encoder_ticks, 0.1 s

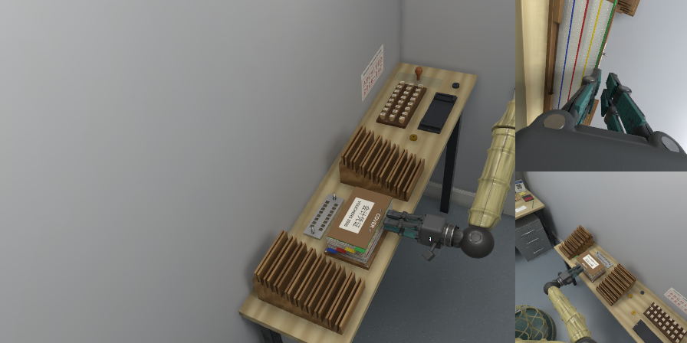R joints 106 48 55 139 -8 88 22, 695 -144 98, 100 2 -6, 6 2 100, 12. Torso joints 457. Base. Camera 367 791 1317, 46 -55 -70, -85 -49 -17
3256,2593,2672,3635,1960,3049,2295,12,457,0,0,2048

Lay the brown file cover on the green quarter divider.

3314,2681,2613,3673,1911,2918,2209,12,457,0,0,2048
